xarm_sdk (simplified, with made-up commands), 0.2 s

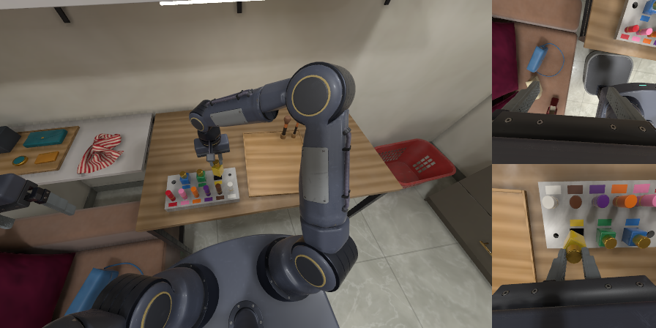R 454 -1 137, 0 0 -100, 1 100 0, 24. L 271 385 322, 0 0 -100, 0 -100 0, 110. Camera 41 -16 704, 55 -14 -83, -24 -97 0
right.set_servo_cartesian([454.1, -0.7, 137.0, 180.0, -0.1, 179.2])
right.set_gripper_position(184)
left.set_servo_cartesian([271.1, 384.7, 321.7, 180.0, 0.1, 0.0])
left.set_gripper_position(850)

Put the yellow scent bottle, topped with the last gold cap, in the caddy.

right.set_servo_cartesian([455.5, 6.2, 126.3, 180.0, -0.2, 201.7])
right.set_gripper_position(0)
left.set_servo_cartesian([271.1, 384.5, 321.7, 180.0, 0.1, 0.0])
